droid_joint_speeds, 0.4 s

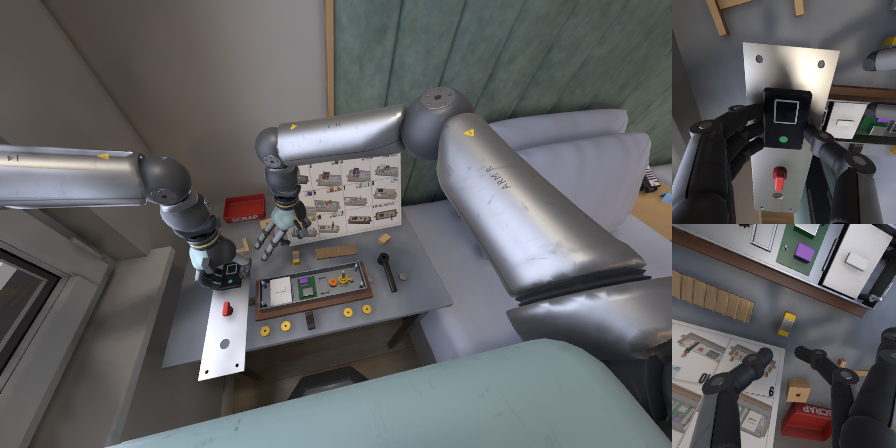R joints 99 3 -110 79 -70 14 51, 548 32 109, -1 4 -100, -42 91 4, 24, tips 0 -22 145, 23 102 129, 0 20 147, -23 102 129. L joints 116 36 -127 119 -64 11 -103, 447 202 123, -6 2 -100, 0 -100 -2, 44, tips 0 31 144, 23 -30 146, 0 -30 146, -23 -30 146. Torso joints 650. Base. Camera 131 -13 656, 63 -13 -77, -20 -98 0

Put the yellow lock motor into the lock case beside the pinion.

[-0.23, 0.00, 0.08, -0.14, -0.02, -0.18, 0.68, 0.81, 0.000, 0.000, 0.000, 0.000, 0.000, 0.000, 0.000, 0.000, 0.000, 0.000, 0.000, 0.000, 0.00, 0.00, 0.00, 0.00, 0.00, 0.00, 0.00, 0.77, 0.000, 0.000, 0.000, 0.000, 0.000, 0.000, 0.000, 0.000, 0.000, 0.000, 0.000, 0.000, 0.000, 0.000, 0.000, 0.000]
